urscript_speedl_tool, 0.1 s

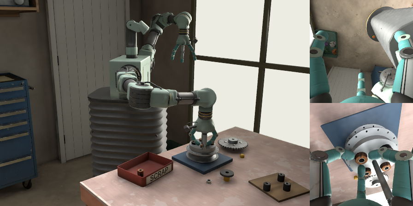R 215 550 1293, 1 99 16, 9 -16 98, 33, tips 0 -24 131, 21 12 132, -21 13 132. L 175 238 1947, 0 100 0, -17 0 -99, 142, tips 0 82 147, 71 -41 147, -71 -41 147. Base. Camera 636, 0 26 97, 100 0 0

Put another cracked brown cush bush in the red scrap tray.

speedl(in_tool([0.000, 0.000, 0.000, 0.00, 0.00, 0.00]), a=5) # right
rq_move(211) # right
set_thumb([0.000, 0.059, 0.000]) # right
set_index([-0.051, -0.031, -0.001]) # right
set_middle([0.051, -0.030, -0.001]) # right
speedl(in_tool([0.000, 0.000, 0.000, 0.00, 0.00, 0.00]), a=5) # left
rq_move(0) # left
set_thumb([0.000, 0.000, 0.000]) # left
set_index([0.000, 0.000, 0.000]) # left
set_middle([0.000, 0.000, 0.000]) # left
set_base([0.000, 0.000, 0.00])
